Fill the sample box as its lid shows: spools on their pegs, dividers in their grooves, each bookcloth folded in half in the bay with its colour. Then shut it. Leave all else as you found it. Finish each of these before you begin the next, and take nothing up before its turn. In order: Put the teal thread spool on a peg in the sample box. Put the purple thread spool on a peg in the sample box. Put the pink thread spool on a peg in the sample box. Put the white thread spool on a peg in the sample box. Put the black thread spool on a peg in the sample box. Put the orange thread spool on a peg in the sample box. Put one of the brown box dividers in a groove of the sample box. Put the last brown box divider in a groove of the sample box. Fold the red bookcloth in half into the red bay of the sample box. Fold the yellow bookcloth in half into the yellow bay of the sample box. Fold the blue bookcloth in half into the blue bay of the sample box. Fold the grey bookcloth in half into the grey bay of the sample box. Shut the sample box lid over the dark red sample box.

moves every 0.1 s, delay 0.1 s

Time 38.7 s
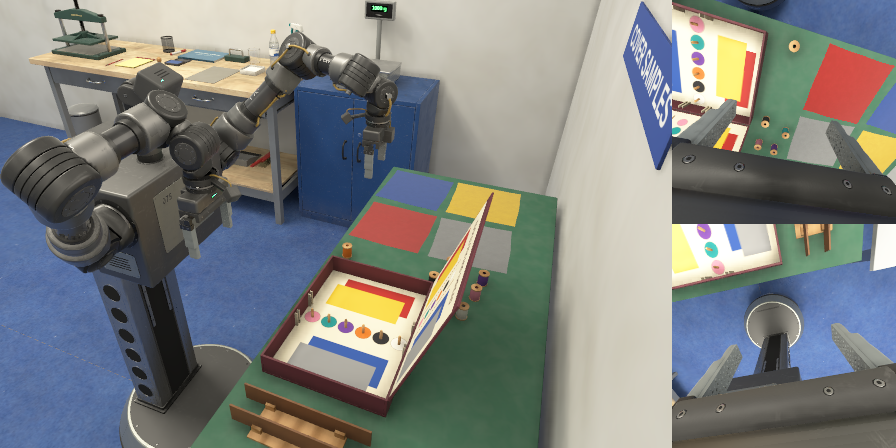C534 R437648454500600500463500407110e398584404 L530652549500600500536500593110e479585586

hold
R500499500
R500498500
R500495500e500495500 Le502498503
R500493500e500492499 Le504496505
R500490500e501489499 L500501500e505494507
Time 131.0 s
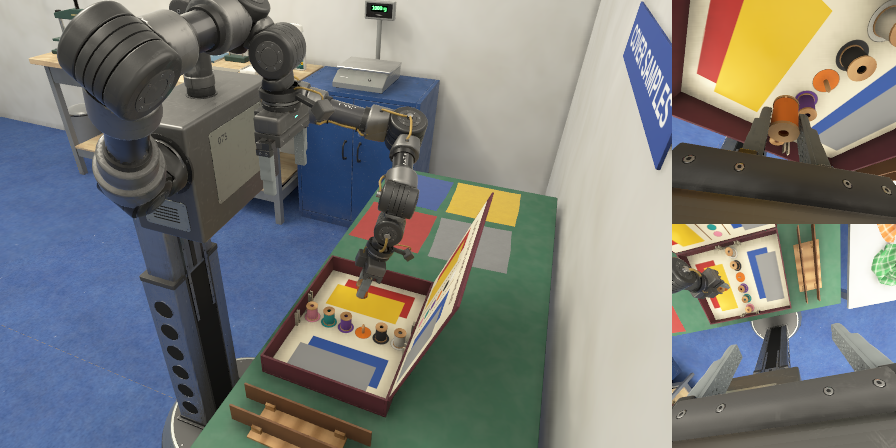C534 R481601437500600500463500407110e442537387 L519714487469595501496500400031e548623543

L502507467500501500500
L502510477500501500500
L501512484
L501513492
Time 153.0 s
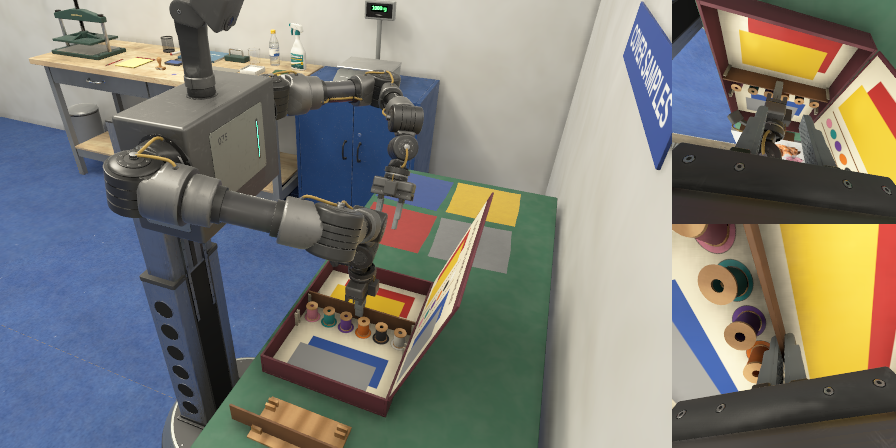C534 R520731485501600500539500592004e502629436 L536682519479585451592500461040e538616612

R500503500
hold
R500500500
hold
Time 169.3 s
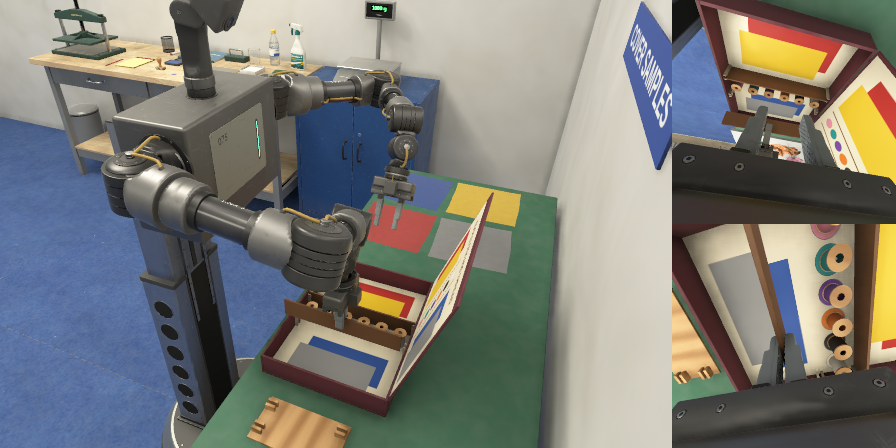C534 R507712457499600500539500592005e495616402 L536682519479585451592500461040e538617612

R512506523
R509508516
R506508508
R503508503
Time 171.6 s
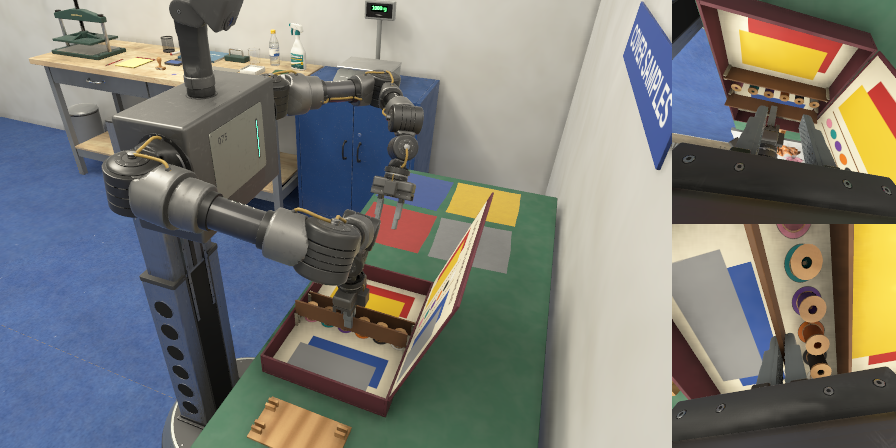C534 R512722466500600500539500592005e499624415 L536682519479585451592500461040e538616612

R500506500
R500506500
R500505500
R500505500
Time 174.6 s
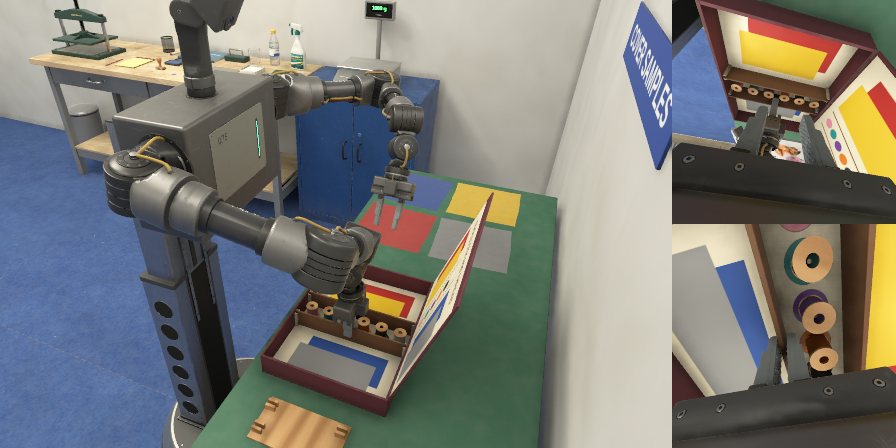C534 R512729466500600500539500592009e498629416 L536682519479585451592500461040e538616612

R499477499
R499481500
R500486500
hold
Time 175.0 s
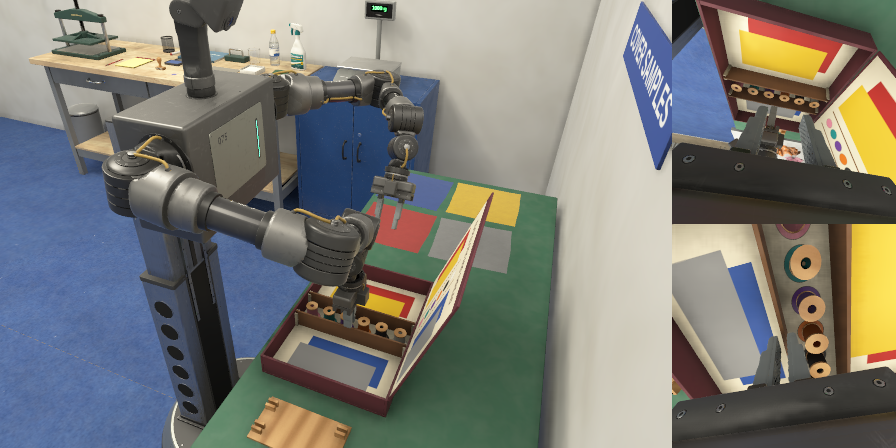C534 R512720466501600500539500592016e499623414 L536682519479585451592500461040e538616612

hold
hold
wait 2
R499498499500502500500 L499500499
R498497498500504500500 L498501498501500499500
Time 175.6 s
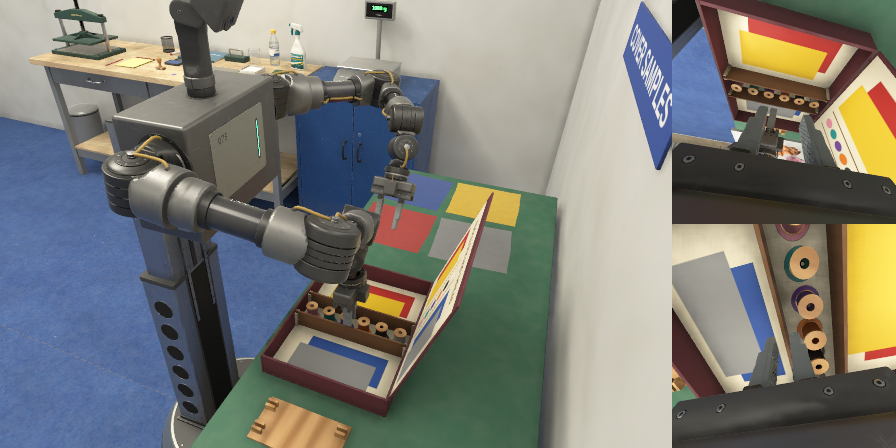C534 R512719466500600500539500592016e499622414 L536682519479585451592500461040e538616612

R498495496500507500500 L496502496503500499500
R496493494500511500500 L495503495504500499500
R495490492500515500500 L493505492505499498500
R493489491500518500500e497493489 L491506492506499497500
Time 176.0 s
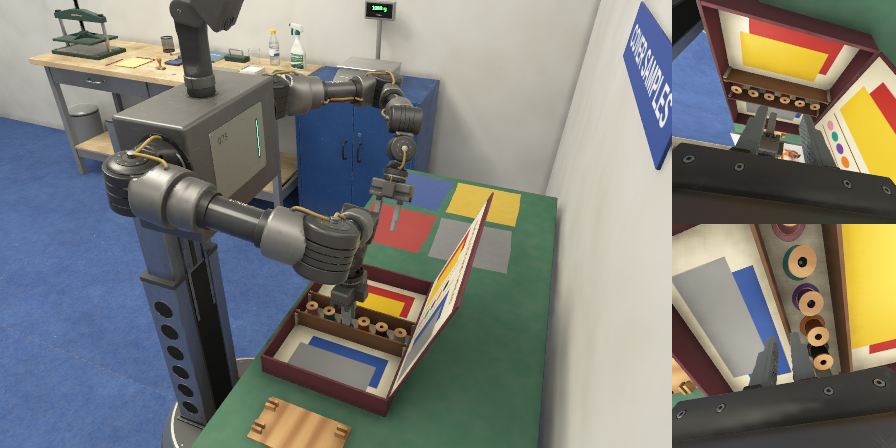C534 R511717465500600500548500588016e498622412 L535683517480586454592500461040e540616610

R493487491500520500500e499483491 L490506491507499497500
R492487490500520500500e499480491 L491506490507499497500
R493486490500520500500 L491507491507499497500
R493487490500521500500 L490507491507500497500
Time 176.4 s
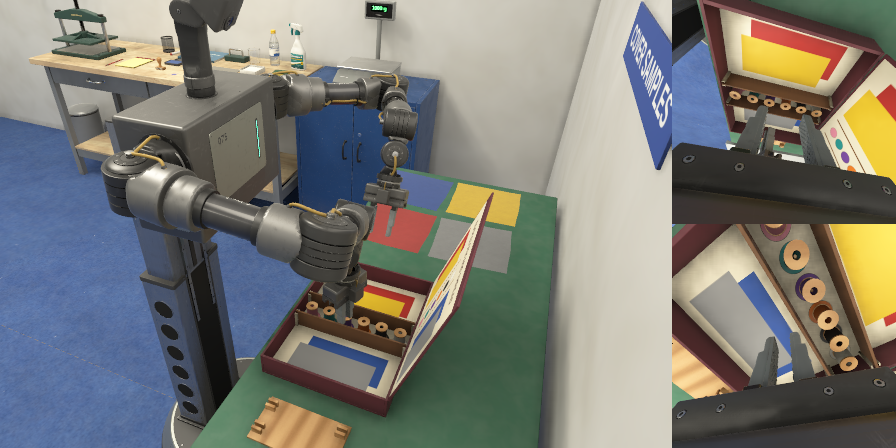C534 R508712461501600500569500573016e498616408 L532685514484591461593500462040e544616601

R493487490500521500500 L490506490507500497500
R493487490500520501503e496489489 L490506490508499497500
R493487492500520501500e497487491 L490506490508499497500e510492464
R494488494500521500507e497488493 L490506491507499497500e509485465
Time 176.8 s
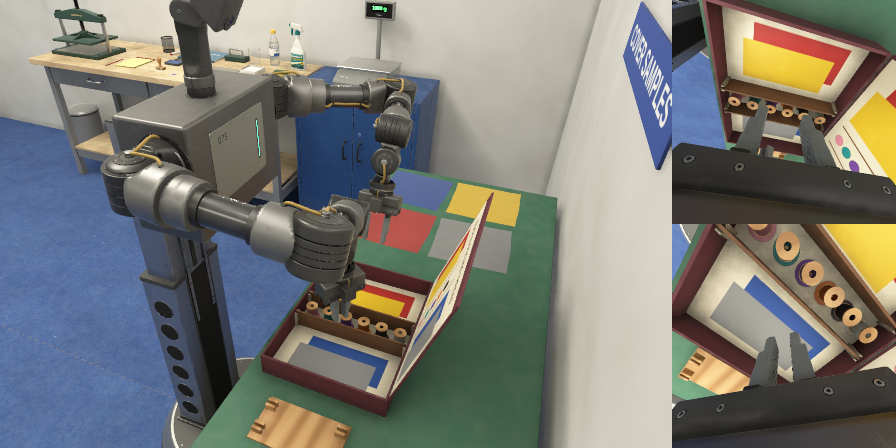C534 R505707457500600500587500550016e496613403 L528688510488595471593500463040e548616589

R495490496500521500500e498489496 L491505491507499497500e508480466
R496490497500521500505e500481499 L490506491507499497500e506483461
R496491498500520500500e500483500 L490506491507500497500e504487461
R496491499500520500505e499489499 L490506491507500498500e502488461
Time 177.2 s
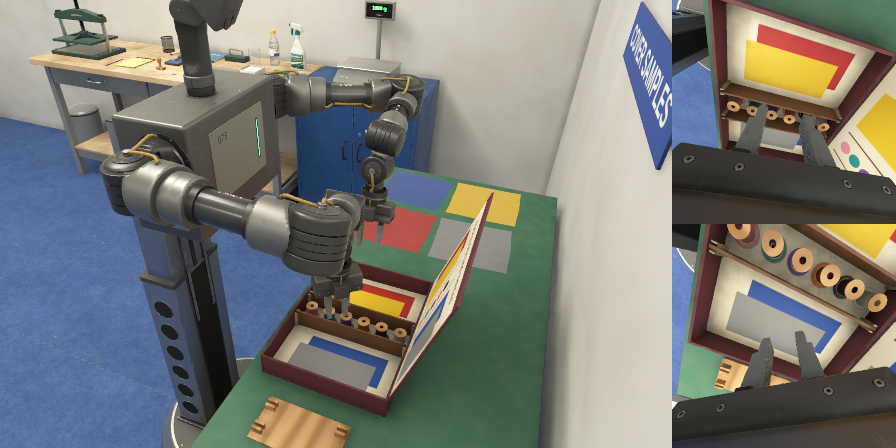C534 R503703455500600500597500523028e495607402 L524691506492598480593500464040e551609575

R496491500501521501500e497496497 L491505491507499498500e502489462
R496491499500521501505e498496496 L491506491507499497500e498489458
R496492498500520500500e498495497 L491506491507499497500e497487459
R496492499500519500503 L491505491507499497503e495490460
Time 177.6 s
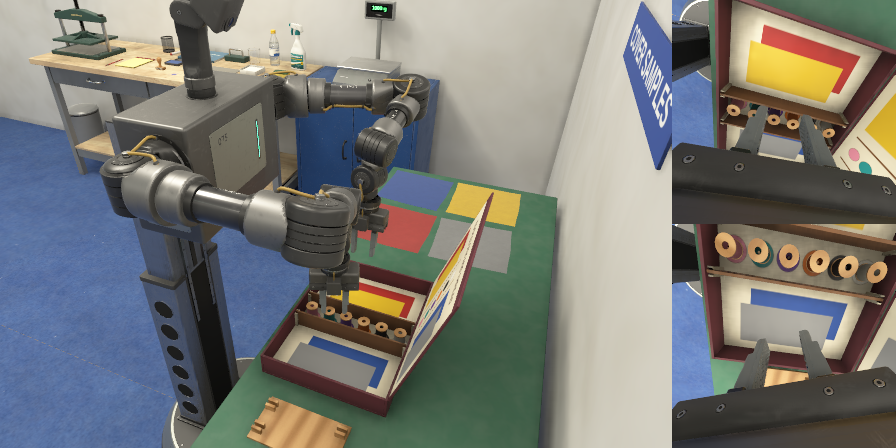C534 R502699455500600500600500494038e495604401 L520693503496599490594500465040e552605559

R496493500500517500500 L491504492506499498500e494491465
R497494500500514500500 L493503494505500498500e496492474
R498496499500509500500 L496503497e496494483
R499498499500506500500 L498502498502500499500e498499490
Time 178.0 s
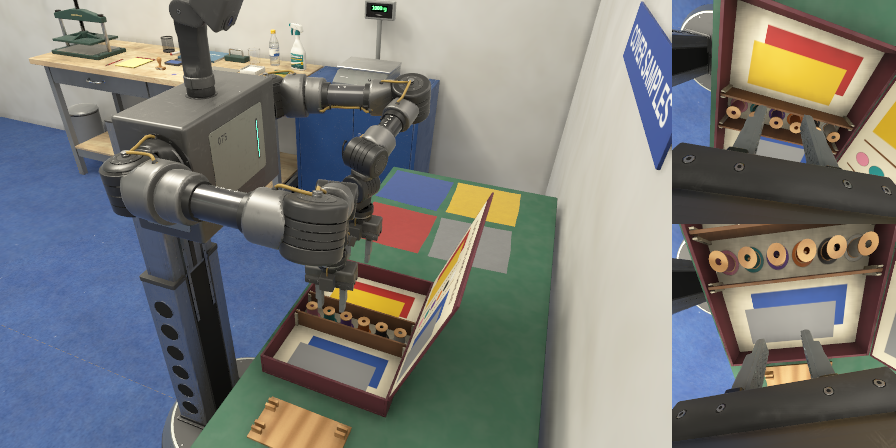C534 R500696454500600500596500471041e494602400 L517695499499600498594500466043e550601545

R500499500 L499501499e499500495
hold
hold
hold
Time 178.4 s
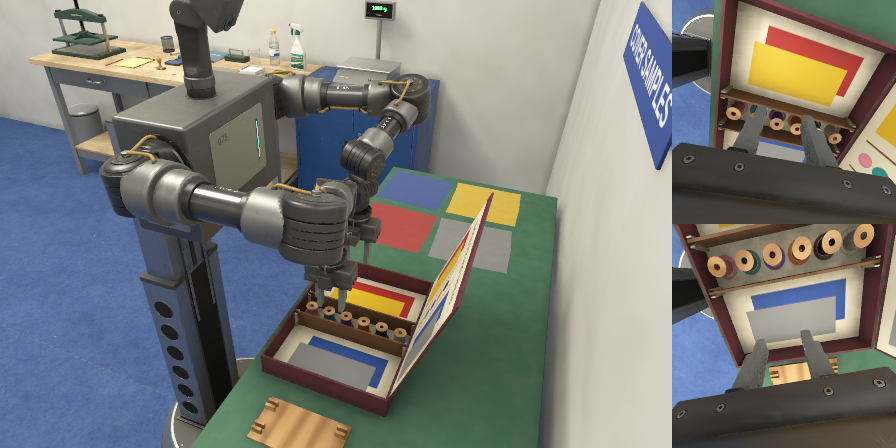C534 R500696454500600500594500466041e494602400 L516696499500600500594500466043e549601542

B500500501
B500500506
B500500513
B500500521
B500500527
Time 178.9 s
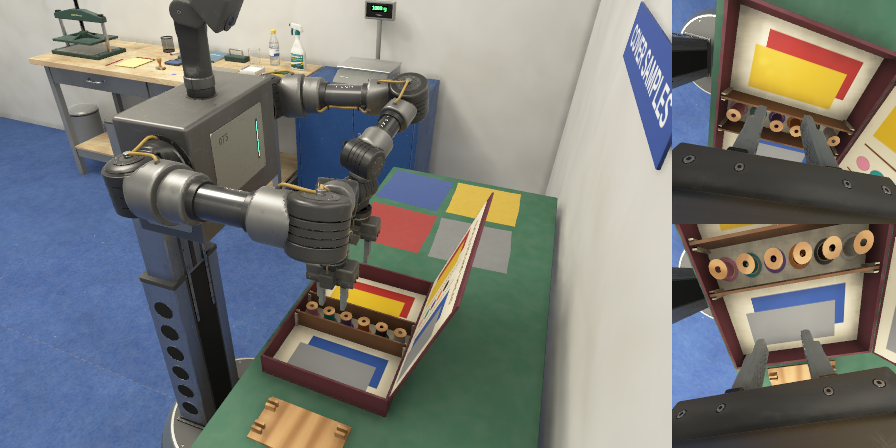C534 R502696456500600500595500468041e496602401 L517695501500600500595500468043e549601545

L500500502 B500500533
B500500539
B500500545
R500500501 B500500551
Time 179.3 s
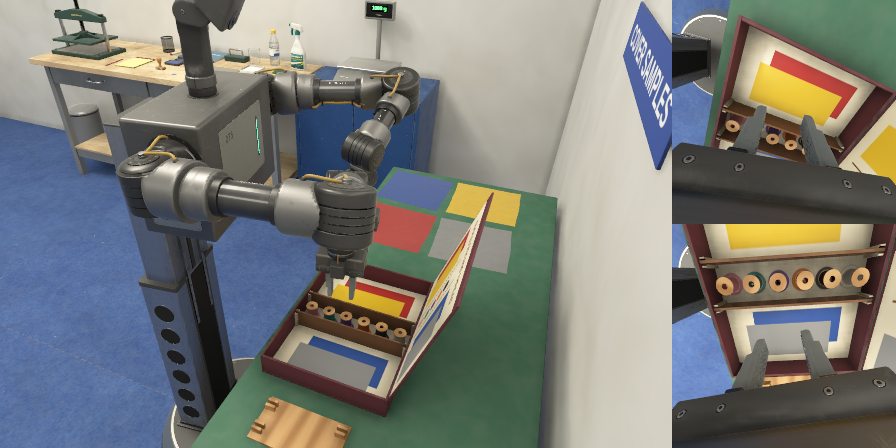C534 R507696466500600500598500479041e506602409 L517696512500600500598500479043e545601557

B500500556
B500500561
B500500566
B500500570
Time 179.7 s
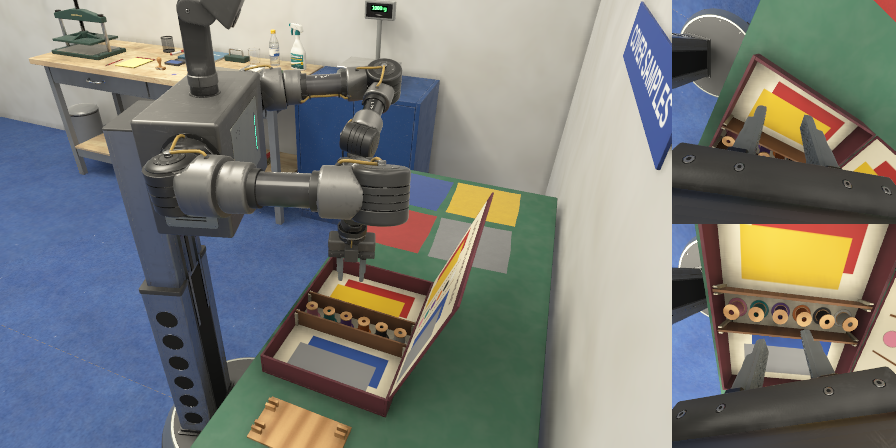C534 R513696482500600500600500496041e522602425 L515696530500600500600500496043e535601578

B500500573
B500500575
B500500579
L499500501 B500500581
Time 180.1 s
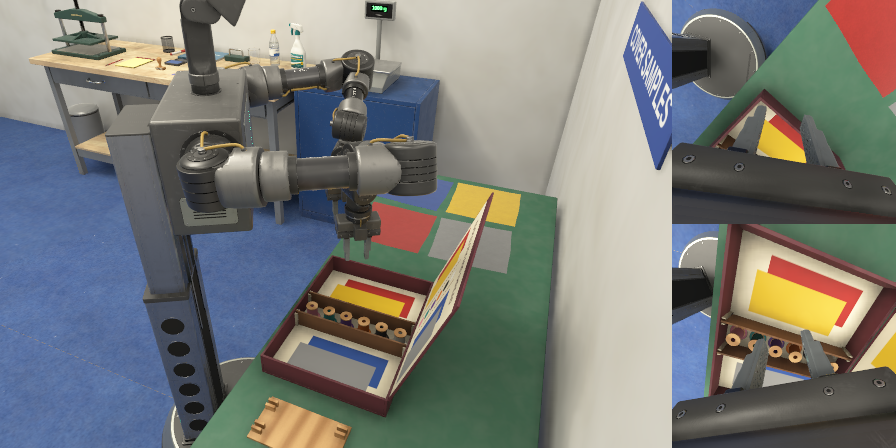C534 R517696504500600500598500518041e538602450 L508696551500600500598500518043e517601602

B500500583
R499499501 B500500585
B500500586
B500500585
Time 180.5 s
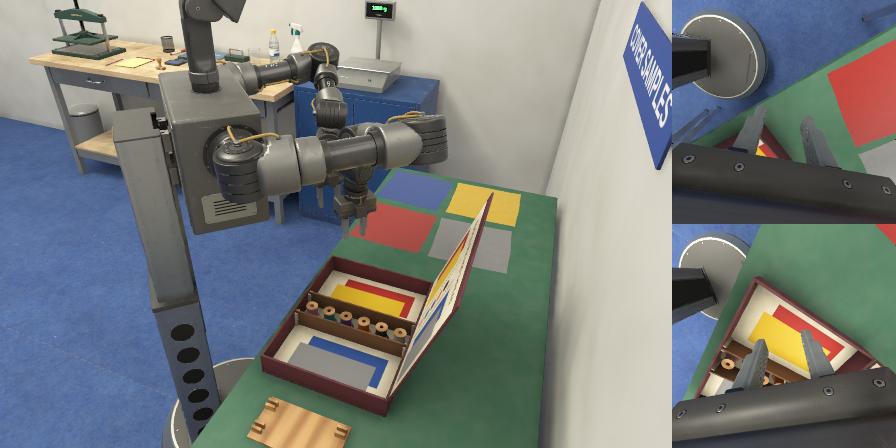C534 R515696530500600500591500542041e549602482 L495696573500600500591500542043e491601624

B500500585
R500500499 B500500584
B500500582
B500500579
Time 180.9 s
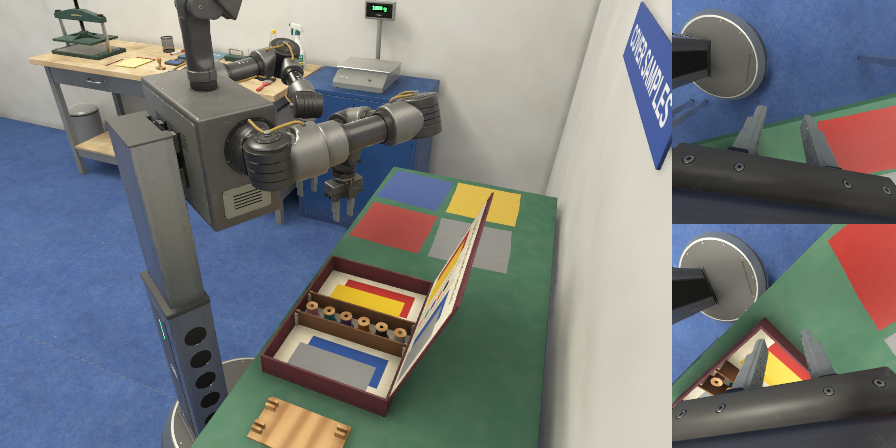C534 R507696554500600500577500564041e551602517 L476696590500600500577500564043e460601639

B500500577
B500500573
B500500571
B500500566
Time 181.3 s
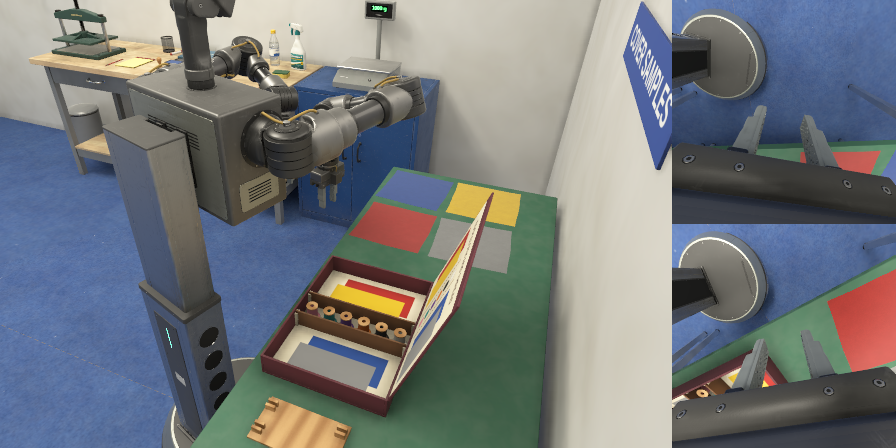C534 R494696573500600500560500580041e546602547 L456696601500600500560500580043e428601646

B500500561
B500500556
L501499499 B500500550
R501500499 B500500545
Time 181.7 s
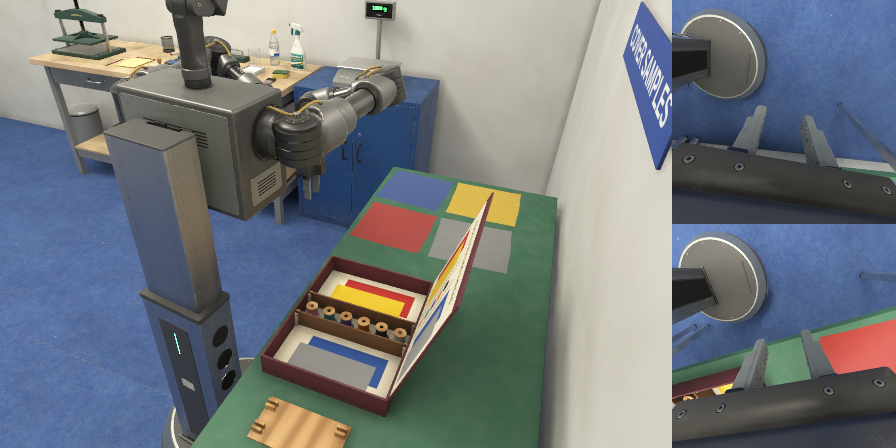C534 R482696586500600500545500589041e537602571 L439696607500600500545500589043e403601645

B500500540
B500500533
B500500526
L501500500 B500500520
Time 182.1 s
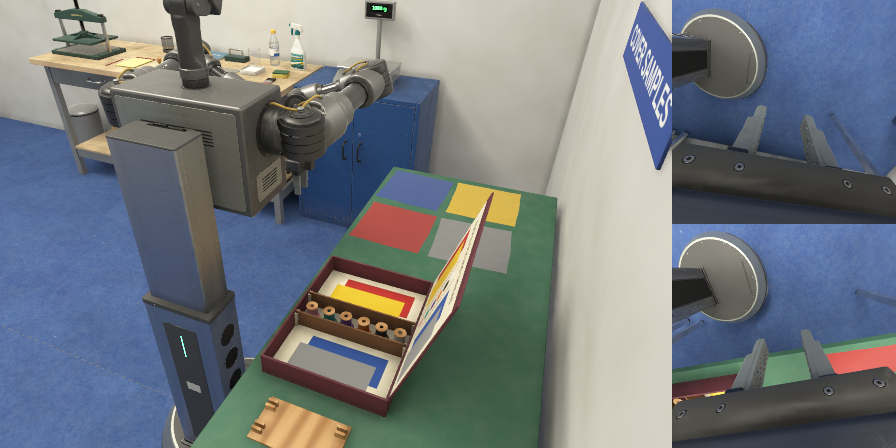C534 R473696592500600500535500594041e528602585 L428695609500600500535500594043e387601642

B500500513
R501500499 B500500506
L501500499 B502500501
B508500500
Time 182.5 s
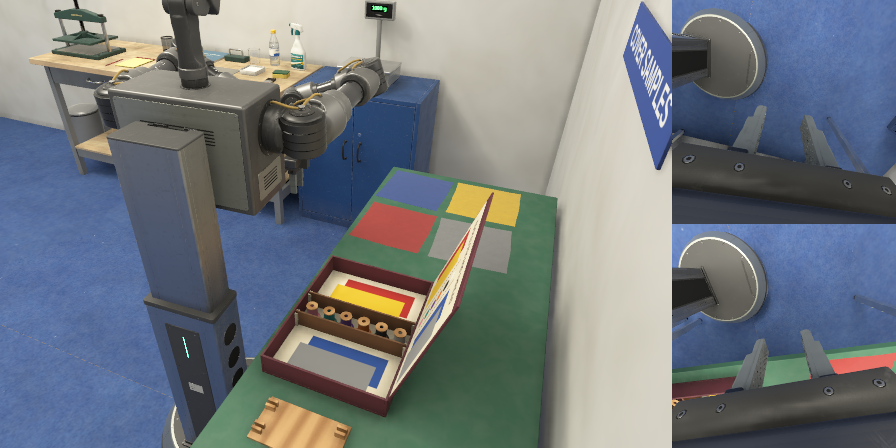C534 R470696594500600500532500595041e525602589 L425695609500600500532500595043e381601641

B516500500
B524500500
B531500500
B538500500
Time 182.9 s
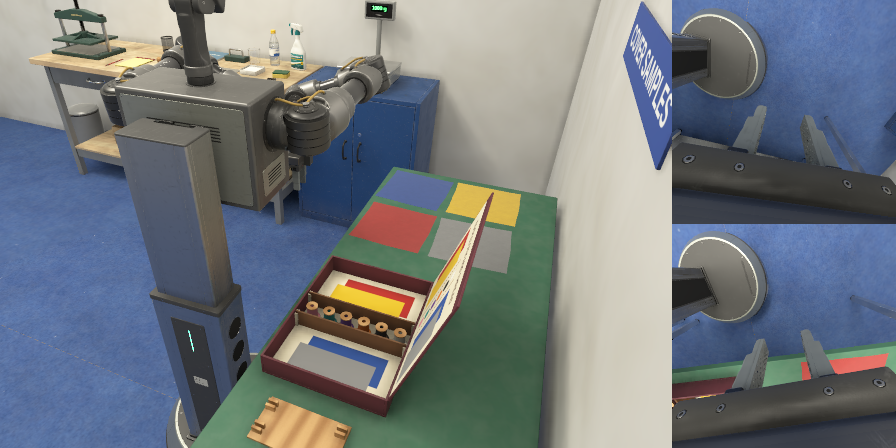C534 R473695601500600500532500595041e527602595 L428695616500600501532499595043e383601647

B544500500
B550500500
R501500501 B555500500
B560500500
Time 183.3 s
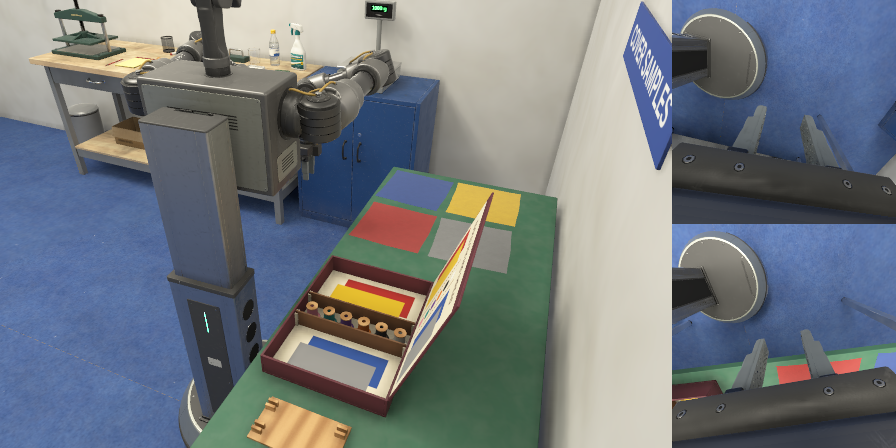C534 R480695620500600500532500595041e534602613 L435695635500600500532500595043e390601664

B563500500
B566500501
B569500501
B571500501
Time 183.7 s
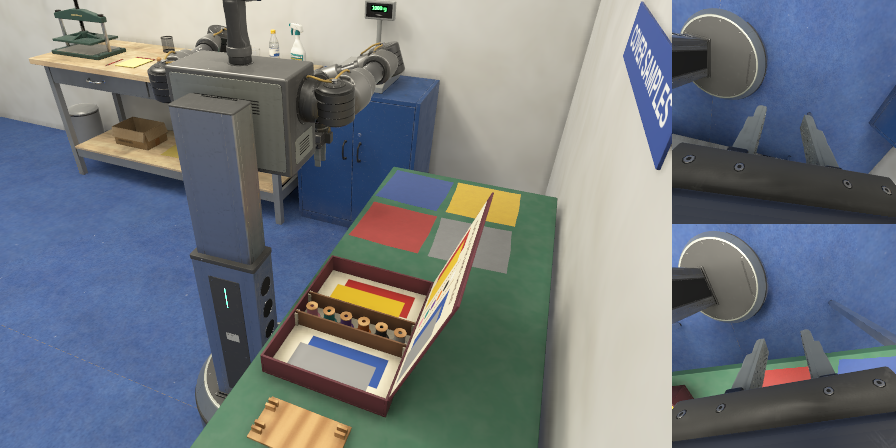C534 R489695646500600500531500595041e543602638 L444695661500600500531500595043e399601689

B571500500
B571500500
B571500500
B567500501
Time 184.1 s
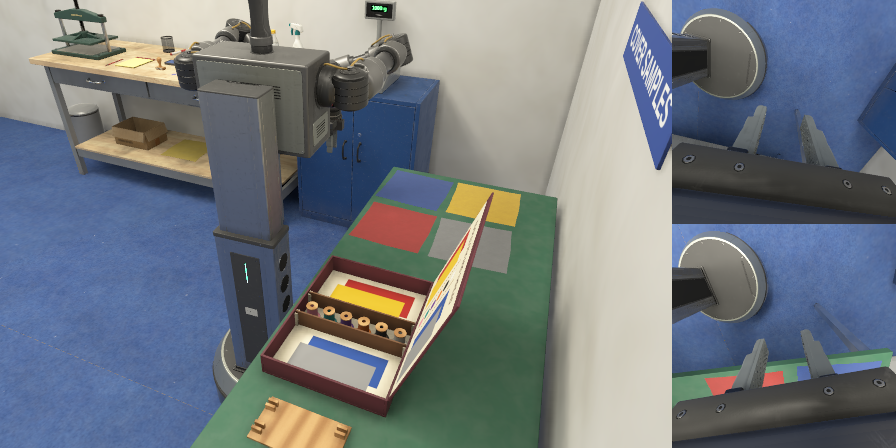C534 R500696676500600500531500595041e553602667 L454695691500600500531500595043e409601719

B565500501
B562500500
B557500500
B552500500
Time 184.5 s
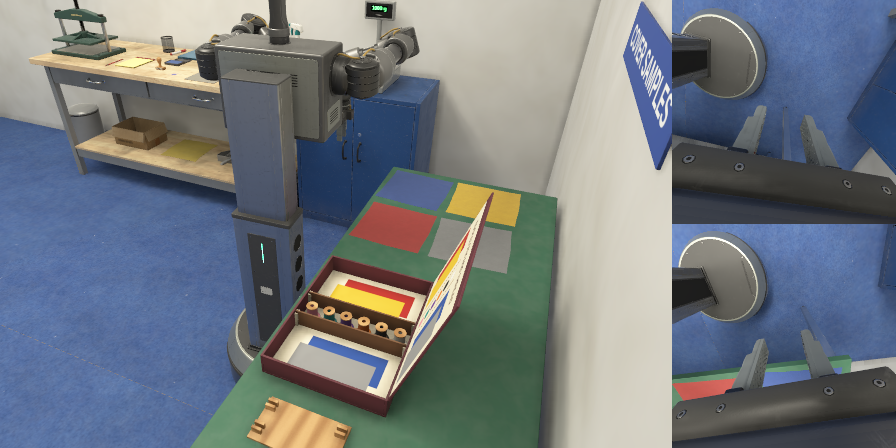C534 R509696702500600500531500595041e563602694 L464696717500600500531500595043e418601745

B547500501
B541500501
B535500500
B527500500
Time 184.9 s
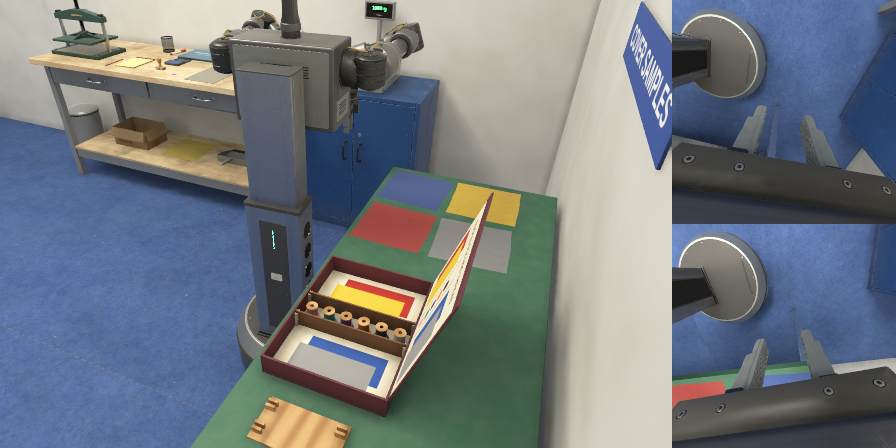C534 R515696721500600500531500595041e570602714 L470696735500600500531500595043e425601765

B519500500
B512500500
B505500500
B501500497
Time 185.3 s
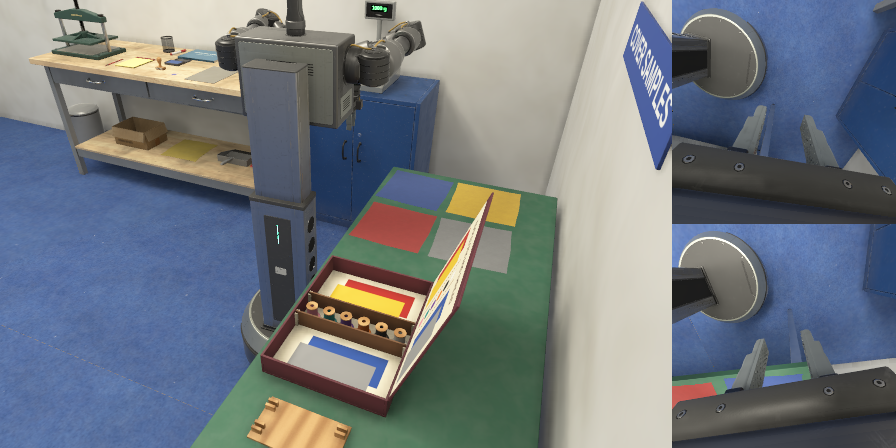C534 R518696728500600500531500595041e573602723 L473696742500600500531500595043e428601774

B500500491
B500500484
B500500477
B500500471
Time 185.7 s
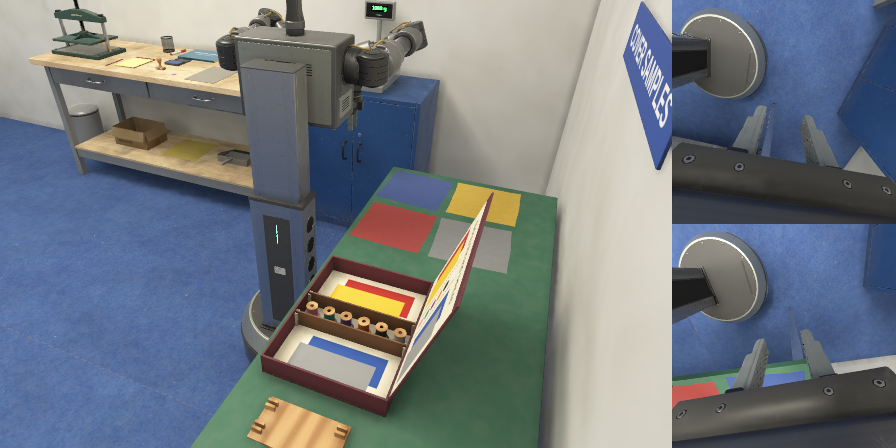C534 R520695726500600500534500594041e575602720 L476695742500600500534500594043e431601775

L501500500 B500500465
B500500460
B500500454
R501500499 B500500448
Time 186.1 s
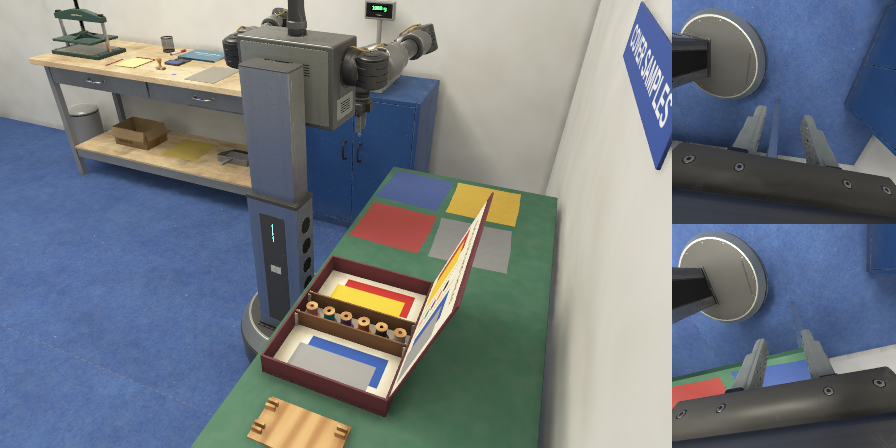C534 R529696719500600500544500590041e582602709 L487696740500600500544500590043e445601777

L501500499 B500500444
B500500438
B500500434
B500500430
